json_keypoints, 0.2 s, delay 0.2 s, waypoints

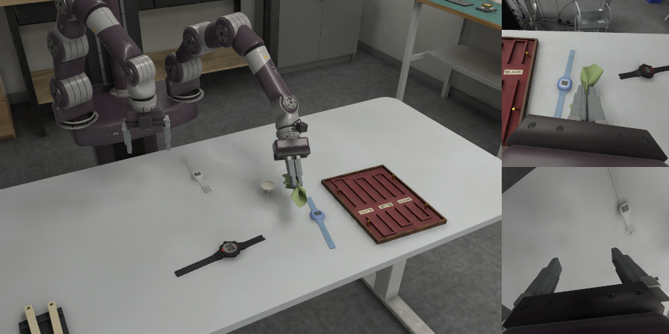R 410 -69 167, 0 0 -100, 34 94 0, 94. L 667 254 89, 70 -25 -67, -33 -94 0, 6. Base. Camera 1540 -401 869, -72 42 -56, 50 87 1
{"right": {"points": [410.3, -69.0, 287.2, 390.5, -122.9, 167.4, 429.2, -15.6, 167.0]}, "left": {"points": [582.8, 283.2, 169.6, 662.4, 241.4, 89.1, 671.1, 266.1, 89.0]}, "base": [0.0, 0.0, 0.000]}

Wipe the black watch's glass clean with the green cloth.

{"right": {"points": [410.2, -69.0, 287.6, 390.4, -122.9, 167.8, 429.1, -15.6, 167.4]}, "left": {"points": [582.7, 283.0, 168.8, 661.8, 240.1, 88.3, 670.8, 265.9, 88.0]}}
